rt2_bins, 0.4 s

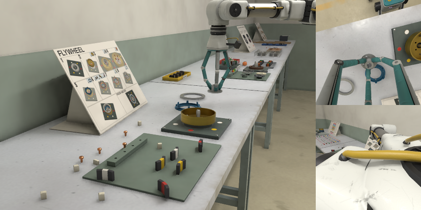R 510 -373 87, 0 0 -100, 69 73 0, 20, tips 0 -13 198, 15 9 199, -16 9 199. Base. Camera 208 857 356, 39 -88 -26, -91 -41 0

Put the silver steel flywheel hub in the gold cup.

0 129 172 129 128 128 75 220 128 128 128 128 128 128 128 128 128 128 128 128
